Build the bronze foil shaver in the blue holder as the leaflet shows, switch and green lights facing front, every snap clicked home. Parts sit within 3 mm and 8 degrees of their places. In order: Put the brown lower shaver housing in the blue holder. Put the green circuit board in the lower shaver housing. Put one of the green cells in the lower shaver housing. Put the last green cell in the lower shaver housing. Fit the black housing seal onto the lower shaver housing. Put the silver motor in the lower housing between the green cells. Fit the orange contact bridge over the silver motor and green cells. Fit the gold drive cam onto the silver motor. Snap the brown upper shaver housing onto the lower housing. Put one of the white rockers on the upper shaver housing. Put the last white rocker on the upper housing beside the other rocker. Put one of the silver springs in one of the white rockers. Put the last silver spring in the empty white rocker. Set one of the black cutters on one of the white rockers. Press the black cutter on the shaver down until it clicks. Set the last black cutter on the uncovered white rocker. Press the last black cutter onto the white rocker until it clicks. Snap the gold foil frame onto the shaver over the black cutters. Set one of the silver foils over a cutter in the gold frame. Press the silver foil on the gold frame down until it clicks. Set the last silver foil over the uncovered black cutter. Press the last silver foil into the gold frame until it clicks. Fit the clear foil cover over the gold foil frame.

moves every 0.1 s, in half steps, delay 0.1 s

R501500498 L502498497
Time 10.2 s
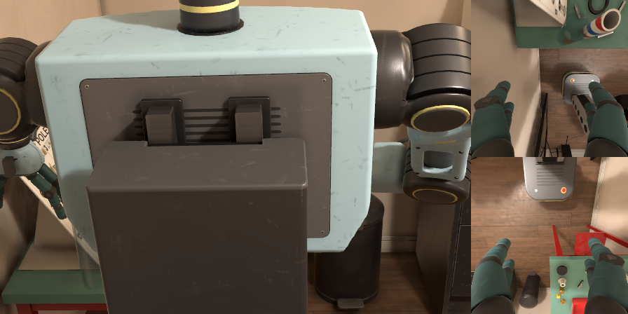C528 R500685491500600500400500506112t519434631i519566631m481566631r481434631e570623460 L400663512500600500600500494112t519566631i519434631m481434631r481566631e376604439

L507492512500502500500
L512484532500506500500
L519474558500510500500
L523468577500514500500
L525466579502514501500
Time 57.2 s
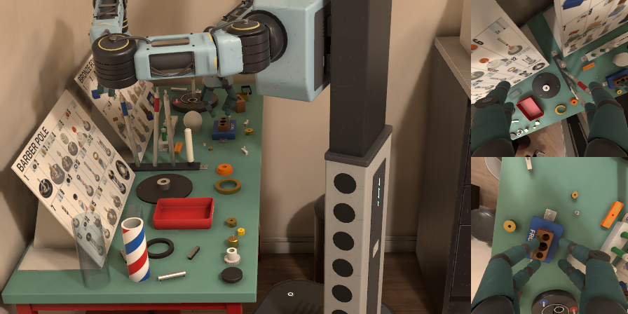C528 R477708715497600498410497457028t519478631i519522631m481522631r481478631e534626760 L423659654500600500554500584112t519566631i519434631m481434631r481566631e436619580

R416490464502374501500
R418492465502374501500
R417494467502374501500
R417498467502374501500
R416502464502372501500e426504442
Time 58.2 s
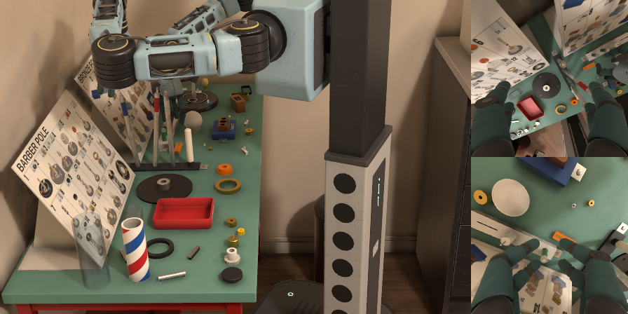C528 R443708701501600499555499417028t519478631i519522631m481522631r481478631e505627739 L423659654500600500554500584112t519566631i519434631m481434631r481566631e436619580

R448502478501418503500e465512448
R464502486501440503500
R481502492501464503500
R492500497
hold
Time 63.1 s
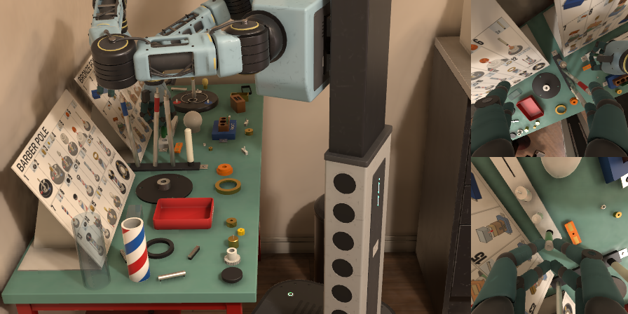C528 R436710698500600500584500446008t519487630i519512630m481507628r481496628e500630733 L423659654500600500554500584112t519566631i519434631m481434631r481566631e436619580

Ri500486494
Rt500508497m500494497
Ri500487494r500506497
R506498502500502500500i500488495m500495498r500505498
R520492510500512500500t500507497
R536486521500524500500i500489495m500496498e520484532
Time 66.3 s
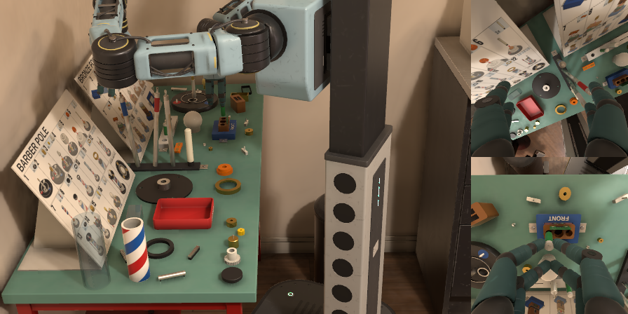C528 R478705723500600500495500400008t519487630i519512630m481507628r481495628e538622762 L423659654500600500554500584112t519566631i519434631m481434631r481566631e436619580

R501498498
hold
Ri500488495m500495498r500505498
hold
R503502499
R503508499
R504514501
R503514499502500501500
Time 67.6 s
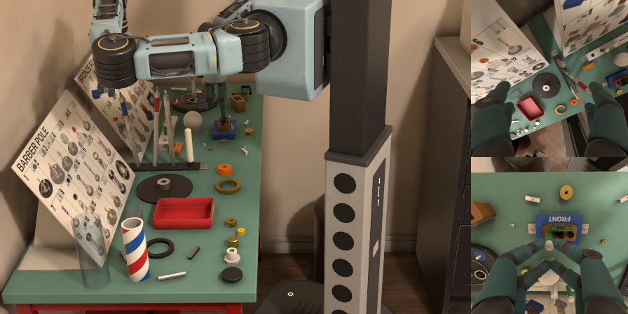C528 R478708724500600501495501400008t519487630i519512630m481508628r481495628e537623762 L423659654500600500554500584112t519566631i519434631m481434631r481566631e436619580

hold
hold
R503512499
R503524499
R503534499
R500532500
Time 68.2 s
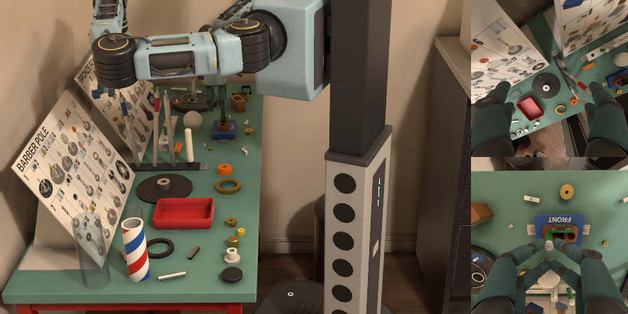C528 R478711724500600501495501400008t519487630i519512630m481508628r481495628e537624762 L423659654500600500554500584112t519566631i519434631m481434631r481566631e436619580

R501522498
hold
hold
R503500499
hold
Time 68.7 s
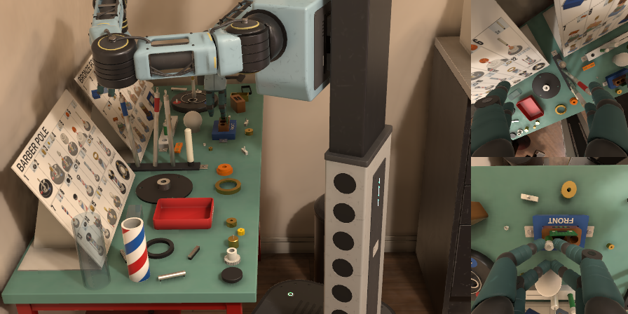C528 R478714723500600501495501400008t519487630i519512630m481508628r481495628e536626761 L423659654500600500554500584112t519566631i519434631m481434631r481566631e436619580

hold
Rt500504499i500494498m500498499r500503499
Rt500499500i500499500m500501500r500501500
Rt500498500i500502500m500502500r500498500
Rt500496500i500504500m500504500r500496500
Rt500493500i500509500m500508501r500488501
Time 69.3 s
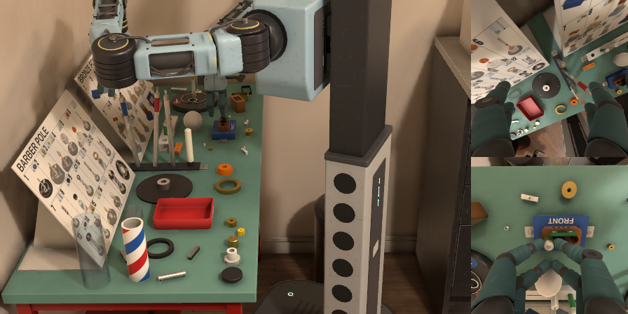C528 R478714724500600501495501400012t519485630i519513631m481509628r481494628e536626761 L423659654500600500554500584112t519566631i519434631m481434631r481566631e436619580

Rt500493501m500510502r500487502
Rt500496501m500509502r500489502
Rr500493502
Rm500504501r500496501
hold
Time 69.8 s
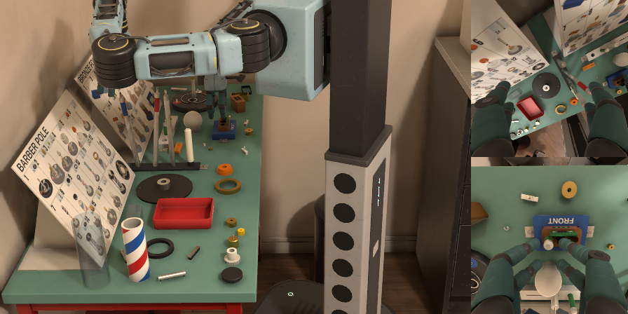C528 R478714724500600501495501400027t519479631i519522631m481520630r481480631e536626761 L423659654500600500554500584112t519566631i519434631m481434631r481566631e436619580

R501492498r500498500
R501480498t500499500
R501470498
R503468499
R503474499
hold
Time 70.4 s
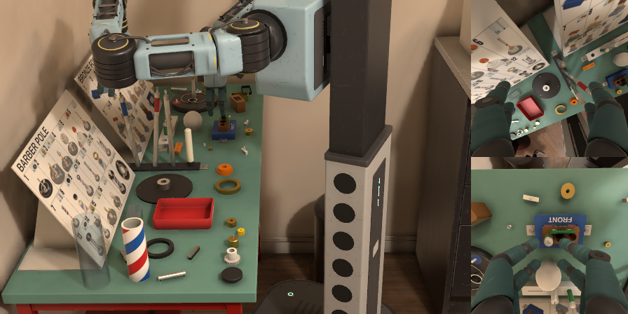C528 R479710723500600501495501400028t519478631i519522631m481522631r481478631e538624762 L423659654500600500554500584112t519566631i519434631m481434631r481566631e436619580

R500492500
hold
hold
hold
R484496492500488500500
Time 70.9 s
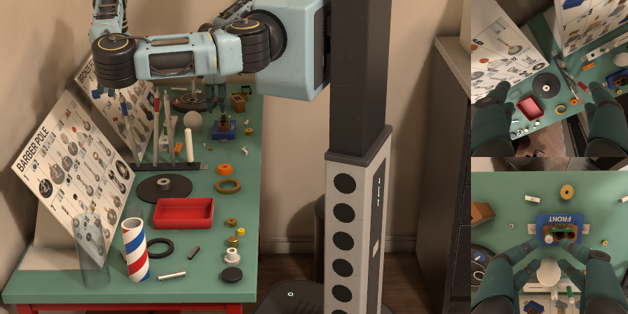C528 R478708724500600501495501400028t519478631i519522631m481522631r481478631e538624762 L423659654500600500554500584112t519566631i519434631m481434631r481566631e436619580

R463494483500472500500
R432492472500450500500e431494474
R409490464500434500500
R390490459500422500500
R383490457499416502500
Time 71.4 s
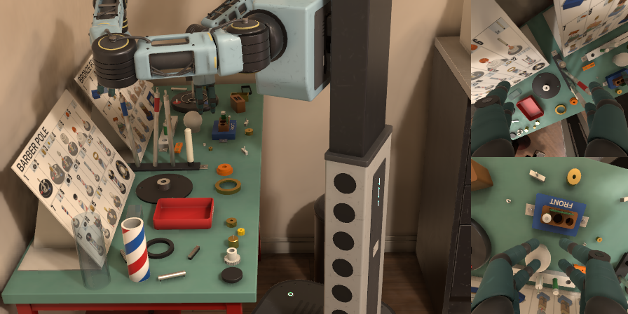C528 R465707719501600500527500404028t519478631i519522631m481522631r481478631e525623757 L423659654500600500554500584112t519566631i519434631m481434631r481566631e436619580

R384494455499414502500
R385500456501416503500
R398506459501422503500
R410510465501432503500
R431510474501448503500
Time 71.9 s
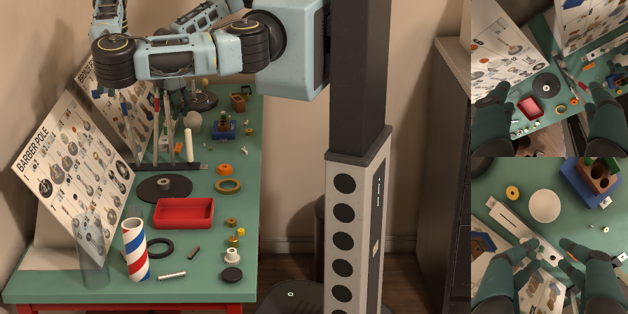C528 R443707711501600500573499432028t519478631i519522631m481522631r481478631e508627743 L423659654500600500554500584112t519566631i519434631m481434631r481566631e436619580

R451508480501462503500
R472504489501478503500
hold
hold
hold
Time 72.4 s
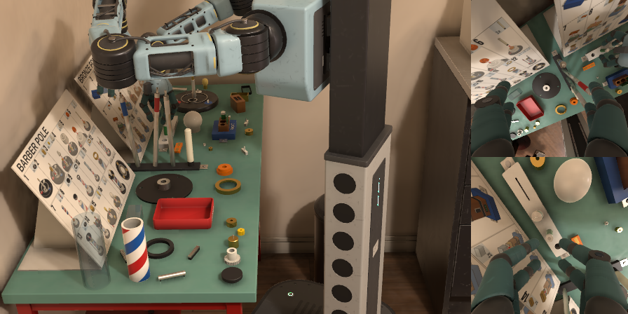C528 R436709708500600500584500446028t519478631i519522631m481522631r481478631e503629737 L423659654500600500555500584112t519566631i519434631m481434631r481566631e436619580

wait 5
R503498502
hold
hold
hold
R503516499e494504491
R504530498
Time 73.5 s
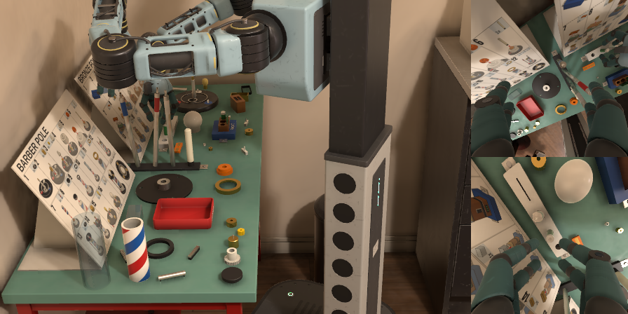C528 R437709709500600500584500446028t519478631i519522631m481522631r481478631e504629737 L423659654500600500554500584112t519566631i519434631m481434631r481566631e436619580

R504540498
R503538499
R503526499
hold
R503504499
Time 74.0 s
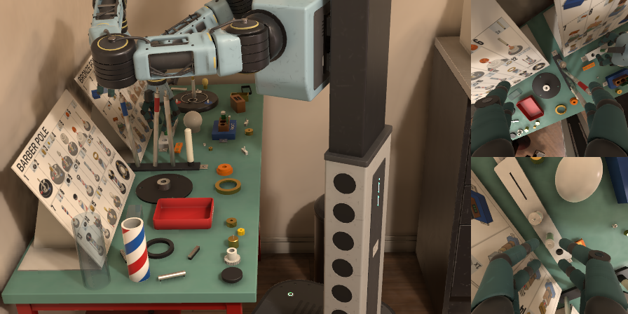C528 R437715708500600500584500446028t519478631i519522631m481522631r481478631e503632735 L423659654500600500554500584112t519566631i519434631m481434631r481566631e436618580

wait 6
R501498498
hold
hold
hold
Rt500506500i500495500m500495500r500506500
Rm500491500r500510500
Rt500506500i500495500m500496500r500505500
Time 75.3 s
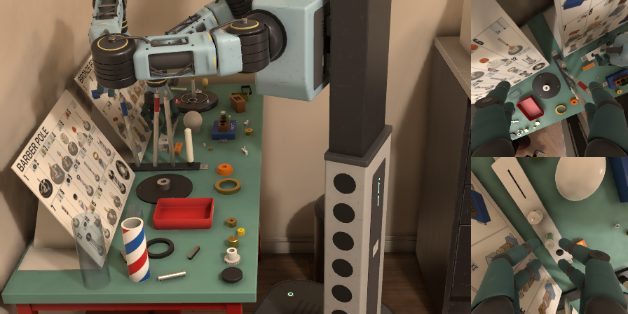C528 R437716708500600500584500446023t519480631i519520631m481520631r481480631e503632735 L423659654500600500554500584112t519566631i519434631m481434631r481566631e436618580

Rt500506500i500495500m500495500r500505500
Ri500495500m500496500r500503500
Rt500504499i500495499m500495499r500505499
Rt500511495i500483493m500483493r500517493
Rt500517491i500475486m500476487r500525486
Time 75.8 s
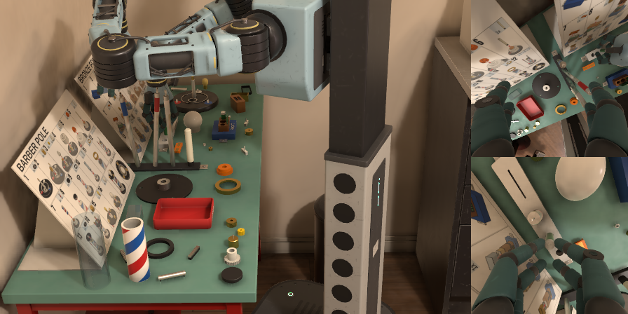C528 R436716708500600500584500446009t519488631i519514631m481509630r481491630e503632735 L423659654500600500554500584112t519566631i519434631m481434631r481566631e436618580

Rt500514493i500478489m500482490r500519490
Rt500512495i500480491m500488494r500513494
R503496499t500510497i500484493m500491496r500510496
R503484499t500506498i500490496m500497499r500504498
R503472499t500505499i500492497m500499500r500502499
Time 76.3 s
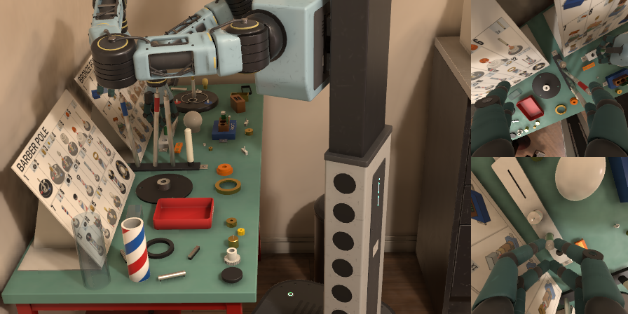C528 R437715708500600500584500446008t519488631i519513631m481506628r481494629e503632735 L423659654500600500554500584112t519566631i519434631m481434631r481566631e436618580

R503462499t500504499i500493498m500499500r500501500
R503464499i500494498m500499500r500501500
R503472499t500503499i500495498m500501500r500499500
hold
Rm500501500
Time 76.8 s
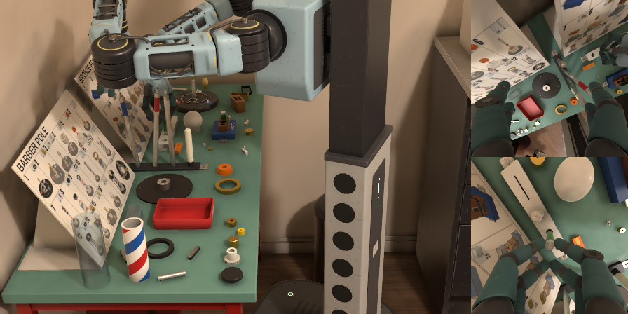C528 R437709708500600500584501446010t519488631i519514631m481508629r481493629e503629737 L423659654500600500554500584112t519566631i519434631m481434631r481566631e436618580

hold
hold
R524488504500514500500
R549476506500532500500
R583462511500558500500e550466562
R610454515498578499500e568456575 Le502502504
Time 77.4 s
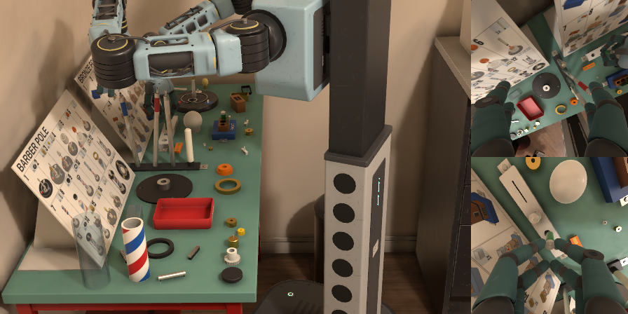C528 R439708708500600501581501441010t519488631i519514631m481508629r481493629e505628739 L423659654500600500554500584112t519566631i519434631m481434631r481566631e436618580

R628450517498592499500i500494498m500499500r500501500
R638450516498598499500t500504499i500493498m500498500r500502500
R640454515499600497500t500505498i500492497m500497499r500503499
R636464515498598496500i500491497m500496499r500503499
R611494513498580496500i500493497m500498499r500502499
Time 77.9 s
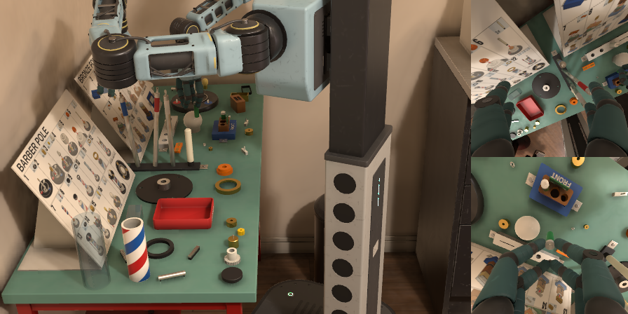C528 R465698712499600501528501404009t519488631i519514631m481507629r481493629e526619757 L423659654500600500554500584112t519566631i519434631m481434631r481566631e436619580

R581528508499558497500t500503499i500494498m500499500r500501500
R547546505499534497500i500495498m500501500r500499500
R523548501e504518501
R510532499t500503499m500501500r500499500e497508498 Le497504501
R506518499
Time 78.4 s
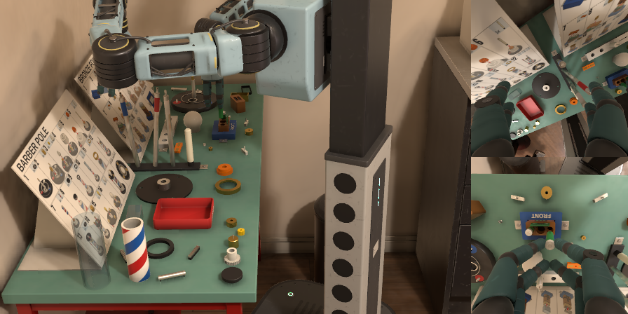C528 R477703713500600500495500400010t519488631i519514631m481508629r481492629e532622760 L423659654500600500554500584112t519566631i519434631m481434631r481566631e436618580

Ri500494498m500499500r500501500
hold
hold
hold
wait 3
Ri500495499m500501500
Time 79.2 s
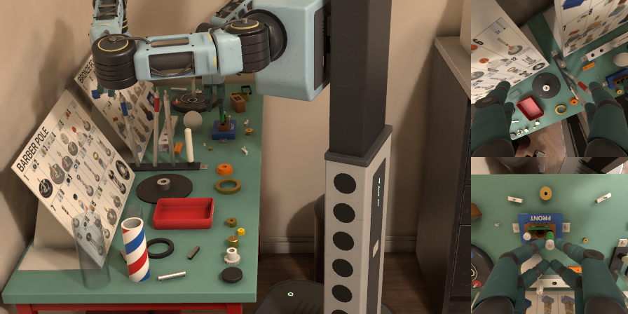C528 R478705713500600500495500400010t519488631i519514631m481508630r481493629e532622760 L423659654500600500554500584112t519566631i519434631m481434631r481566631e436619580

Rr500499500
R501498498
Rt500502499
Ri500495498
hold
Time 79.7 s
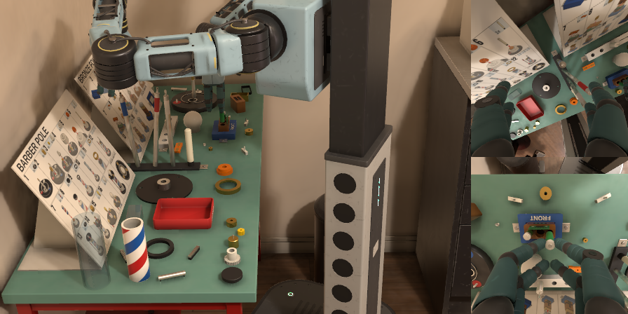C528 R478705713500600500495500400010t519488631i519514631m481509630r481492629e532622760 L423659654500600500554500584112t519566631i519434631m481434631r481566631e436619580

Rt500504499i500494498m500499500r500501500
hold
hold
R502506497r500501500
R502512497
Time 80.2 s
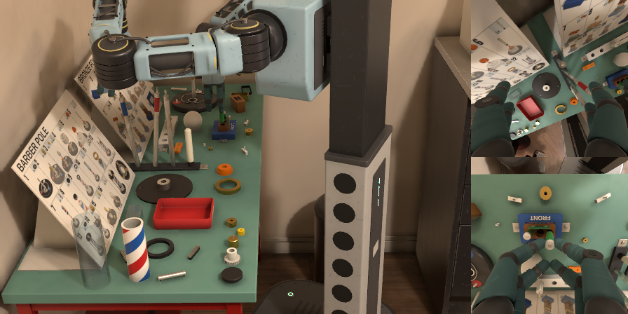C528 R478705713500600500495500400010t519488631i519514631m481508630r481493629e532622760 L423659654500600500554500584112t519566631i519434631m481434631r481566631e436619580

R502514497500502500500
R501512498t500503499i500495498r500499500
R501510498t500502499i500496498m500501500
R501508498i500497499m500502501r500498501
hold
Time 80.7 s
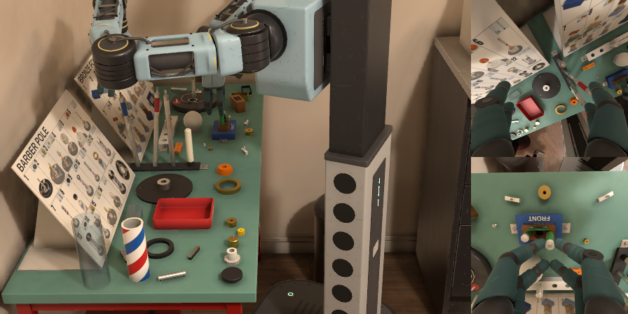C528 R478707713500600500494500400010t519488631i519514631m481508630r481492630e531623760 L423659654500600500554500584112t519566631i519434631m481434631r481566631e436619580

R503502499i500495498m500501500r500500501
Rt500503499i500494498m500498499r500502499
R503500499m500498499
hold
hold
R501512498
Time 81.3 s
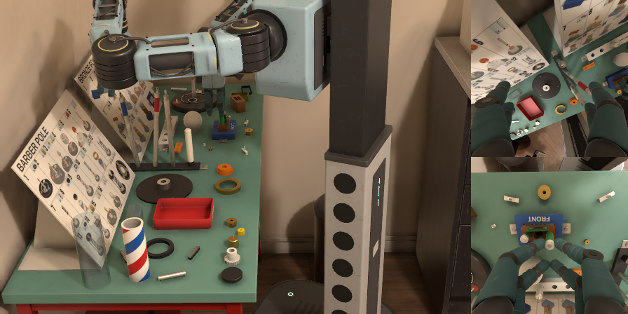C528 R478708713500600500494500400010t519488631i519514631m481508630r481493629e531623759 L423659654500600500554500584112t519566631i519434631m481434631r481566631e436619580

R501524498
R501534498
R503532499
R503522499
hold
